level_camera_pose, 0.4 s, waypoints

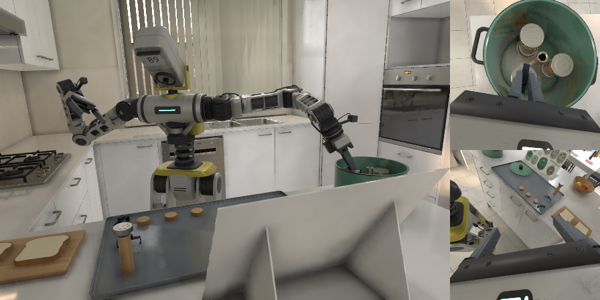R -532 121 1168, 66 56 -50, -32 -40 -86, 110. L 419 300 973, 51 86 -1, -2 1 -100, 13. Base. Camera 430, -1 23 97, 100 4 0
R367530542566556450468460414110 L605575493551586499498501400013 B500500500

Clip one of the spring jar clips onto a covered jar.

L604576493549587498497499400030
